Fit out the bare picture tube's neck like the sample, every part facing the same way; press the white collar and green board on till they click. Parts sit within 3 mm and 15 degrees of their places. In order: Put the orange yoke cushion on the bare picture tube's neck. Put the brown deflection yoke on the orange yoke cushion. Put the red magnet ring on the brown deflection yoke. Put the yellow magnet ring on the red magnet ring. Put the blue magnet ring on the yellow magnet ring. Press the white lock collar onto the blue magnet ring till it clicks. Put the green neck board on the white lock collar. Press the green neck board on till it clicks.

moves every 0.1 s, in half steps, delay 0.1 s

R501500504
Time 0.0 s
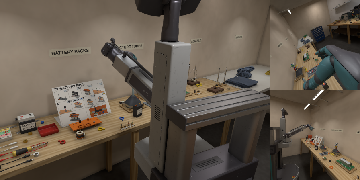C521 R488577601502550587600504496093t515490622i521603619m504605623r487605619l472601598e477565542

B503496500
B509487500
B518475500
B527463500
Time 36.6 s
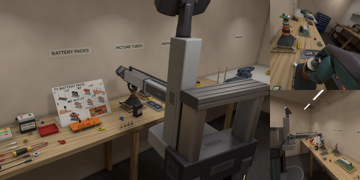C521 R499661666499596529600499509020t519518622i520573623m507533570r492529564l483531557e489615627

R502524506
R502512506
R503506503
hold
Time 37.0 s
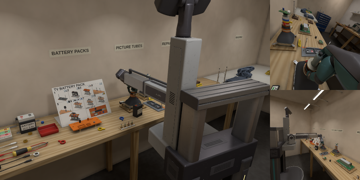C521 R499665666499596530600499509020t519518622i520573623m507533570r492529564l483531557e489618627

R502504506
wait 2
Rt504529491i500469491
Rt503523494i498478495m500500501
Rt501510500i497493499m500500505r500500501l500500501
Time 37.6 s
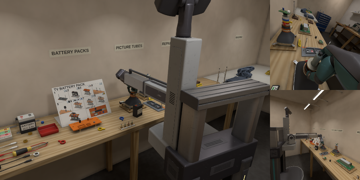C521 R499665666499596530600499509020t519517622i520573623m507533570r492529564l483531557e489618627

Rt498490503i498518499m500501511r499501504l501499504
Rt495476500i499528496m499503511r499500506l501499507
Rt496477499i499526496m499503509r499502511l499501508
Ri500515496m499503507l499501507
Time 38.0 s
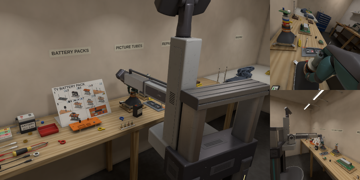C521 R499666667499596530600499509048t517501624i516594621m506535581r492529570l483530562e489618627

Rt499493498i500506498r500502506l500501504
Rl500501505
Rt500499500i500498501
R500492500t500504500i500495502l500501503
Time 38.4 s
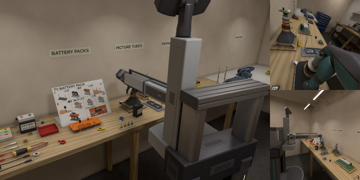C521 R499666667499596530600499509064t515491622i516603619m506537586r491531578l482532569e489618627

R501480497t500508500i500492502
R503462486t500510500i500491502
R503450473t500509499i499491499
R497446450t500510494i499491495
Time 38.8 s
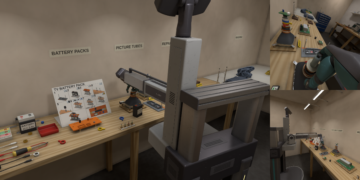C521 R500660665499596530600499509050t515500622i516593621m506537587r491532578l482532570e489613624

R487450430500496500500t500511488i500491490
R471466415502490499500t500509487i501491486
R456486409502486499500i500496493
R444506410500484500500t501505495i501497494
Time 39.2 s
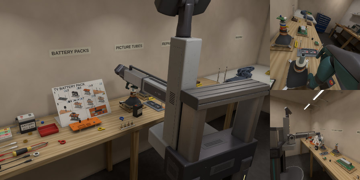C521 R495651650498595531599498513031t516513610i516581609m506537587r491532578l482532570e486607607

R434518413500482500500t500509498i501492499m501499499r500499498l500500499
R431522415501482502500t500502499i500499498m501500500r500500499l500500501
R429524417501482502500t500504499i500496498r500500499l500500501
R429524417501480502500t501499500i500502499m500500501
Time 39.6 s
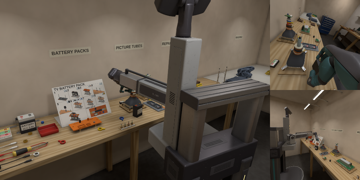C521 R482655631494595531597498526023t516519607i516577606m507536586r492531578l482532570e478610588

R429524415501480502500t500498500i500502499
R431524415501480502500
R431524416501480502500i500501500
R429524417499480503500
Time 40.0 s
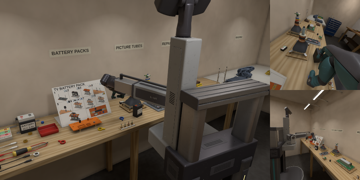C521 R467660613489594532592498539025t516517606i516579605m507536587r492532578l482532570e470615569

R429524417499480503500
R429524417501480502500
R431524416501480502500
R429524417499480503500
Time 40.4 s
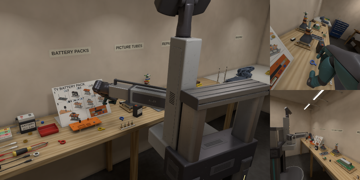C521 R452665595484594531586498552025t516517606i516579605m507536587r492532578l482532570e461619552

R429524417499480503500
R429524417501480502500
R429522417501480502500
R429524417499480503500
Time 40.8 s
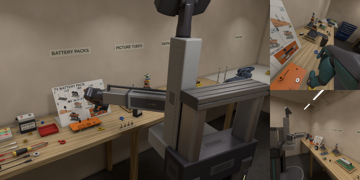C521 R437670577479593529577498563025t516517606i516579605m507536587r492532578l482532570e452624536

R431524416499480504500
R432524418499480504500
R430522419501480502500
R430524419501480502500
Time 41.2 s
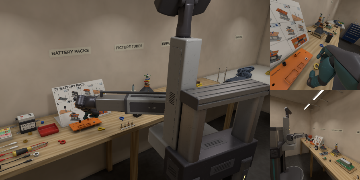C521 R422675559473593526568499573025t516517606i516579605m507536587r492532578l482532570e443628520

R430528419499480503500
R432532418499480503500
R433534420499480503500
R437540425499480503500
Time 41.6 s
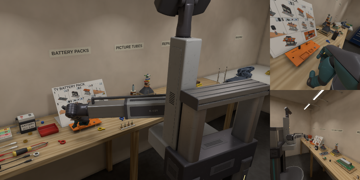C521 R407681541469592523557499582025t516517606i516579605m507536587r492532578l482532570e434634505

R441542432499482504500
R450538444499484504500
R461532457501488502500
R475522471500492500500
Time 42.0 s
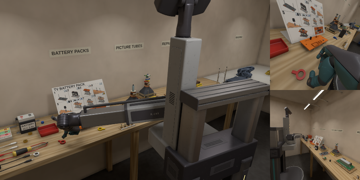C521 R396689527465592519546500589025t516517606i516579605m507536587r492532578l482532570e428641494

R486514484498494501500
hold
R500502500
hold
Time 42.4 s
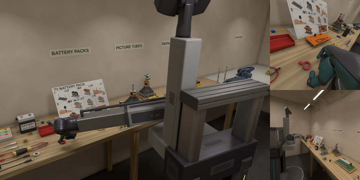C521 R393692524464592517543500590025t516517606i516579605m507536587r492532578l482532570e427643493

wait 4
R501498504
hold
R501498502
hold
R501498502
R499500504
R494504506
R489512510
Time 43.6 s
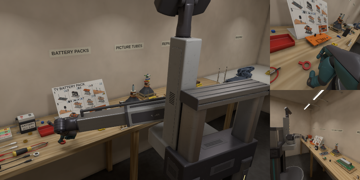C521 R393692524464592517543500590025t516517606i516579605m507536587r492532578l482532570e426643493

R481524518
R476534522
R479538518
R486536514
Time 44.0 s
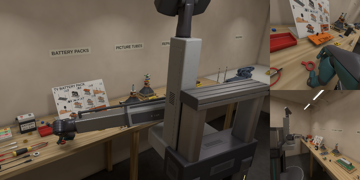C521 R388698527464592517543500590025t516517606i516579605m507536587r492532578l482532570e422649496

R493528509
R498518505
R501508502
hold
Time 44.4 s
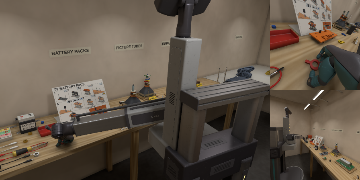C521 R387703528464592517543500590025t516518606i516579605m507536587r492532578l482532570e421652496

hold
Rt500502499i500498500
Rt500504498i500495500
Rt500504498
Rt500505498
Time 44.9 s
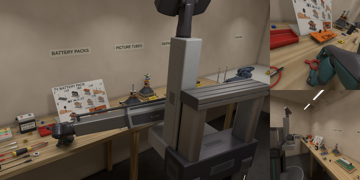C521 R387703529464592518543500590020t517521605i517576605m507536587r492532578l482532570e421652497

Rt500505499i500496500
Rt500505500i500496501
Ri500496501
Rt500498500i500500501
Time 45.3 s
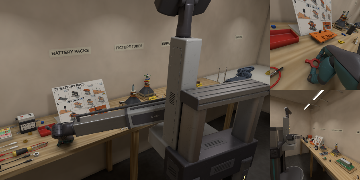C521 R387703528464592518543500590014t517526604i517574605m507536587r492532578l482532570e421652496

Rt500500499i500498499m500500499l501500500
Rt501503498i501495498m500498496r500499496l501500497
Rt501506498i501493498l502499496
Rm500498496r500499496l502499496
Rt500505499m500498496r500499496l502499496
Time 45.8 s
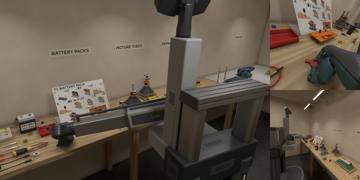C521 R387703528464592518543500590013t517526603i517572604m507534583r492531575l483531567e421653496

Rm500498496r500499496l501499496
Rm500499496r500499496l501499496
R500500500m500499496r500499496l501500497
R500494500i500494499m500499496r500499496l501500497
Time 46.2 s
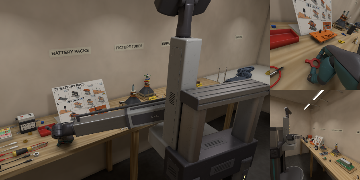C521 R387703528464592517543500590011t517526604i517572604m507533578r492530571l484530562e421652496

R500486500m500499496r500499496
R503470503i500495499m500499496r500499496l500501498
R506454504500498500500t500503499i500498500m500500497r500500496
R511436513500494500500t500502499m500501499r500501498l500501501
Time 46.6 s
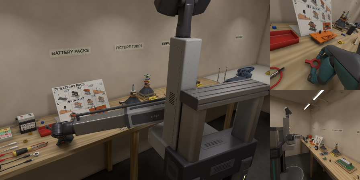C521 R387699528464592517543500590011t517526604i517572604m507531573r492528567l484530558e421648496

R519424523500492500500m500502501l500500503
R534422541501488502500m500501503r499501501l500500504
R546428558501486502500m500501503
R561440574500486500500
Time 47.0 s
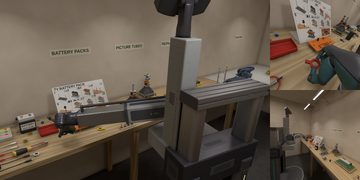C521 R392684534462591515537500593012t517526604i517572605m507533575r492530568l483531560e431634504

R567452580500486500500
R571462585500486500500
R572466587502486499500t500503499i500496499r500500499
R574468588503486501500t501504499m500500499r500500498l501500500
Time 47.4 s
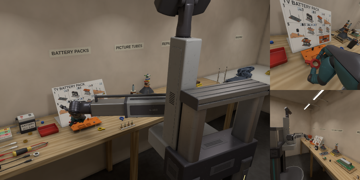C521 R406674550461592510527501596012t517526604i517572605m507533576r492530568l483531561e448627519

R574468588501486502500t501505499i501495499m500499497r500500496l501500499
R574468588500486500500i501494498m500499496l501500498
R573468589502488499500t500506499m500500496r500500496
R572468587502488499500t500507498i501494498l501500499
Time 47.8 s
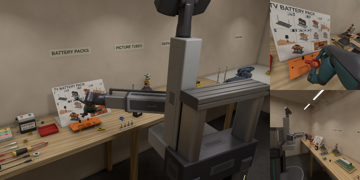C521 R421668568460592506516501599012t517526604i517572605m507532572r492530566l483530558e466621534

R572468587500486500500i501494498m500500498
R574468588501486502500l501501499
R574468588503488501500
R573466589502488499500
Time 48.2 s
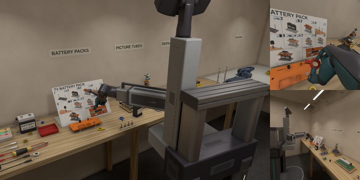C521 R436661585459591502506501600011t517526604i517572605m507533570r492530564l483531557e483616550

R572468587500486500500
R572468587500486500500
R574468588502486499500
R573468589502488499500
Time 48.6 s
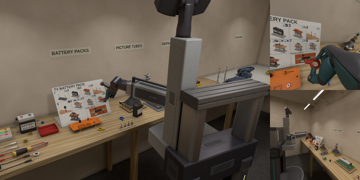C521 R450654603460592498496501600011t517526604i517572605m507533570r492530564l483531556e498611565

R574468588502488499500
R574468588502486499500
R572468587500486500500
R572468587500486500500
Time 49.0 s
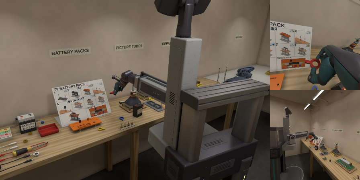C521 R465648621460592494486500599011t517526604i517572605m507533570r492530564l483531556e512605581

R573468589502486499500
R574468588502488499500
R574470588500488500500
R574474588500486500500
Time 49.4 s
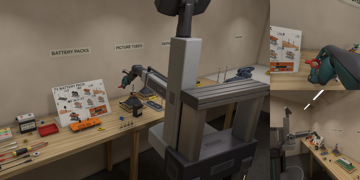C521 R480641638461592490476500597011t517526604i517572605m507533570r492530564l483531556e525600599

R574480588502486499500
R574492588502486499500
R573504589500486500500
R569520584500486500500
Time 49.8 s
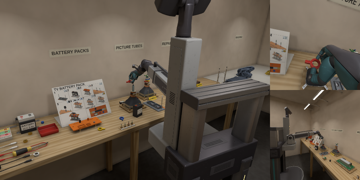C521 R495638656462592486466500594011t517526604i517572605m507533570r492530564l483531556e539598618

R564532577502486499500
R552538562502488499500
R541536549500492500500
R526526531500494500500
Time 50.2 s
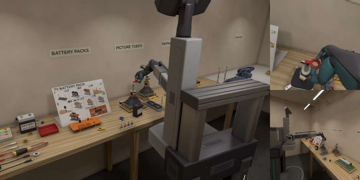C521 R507644671463591483457500590011t517526604i517572605m507533570r492530564l483531556e549603633

R515518518
R505508509
Rt501505499i500496499r500499499
Rt502503499i500498499m500500502r500500499l501500502
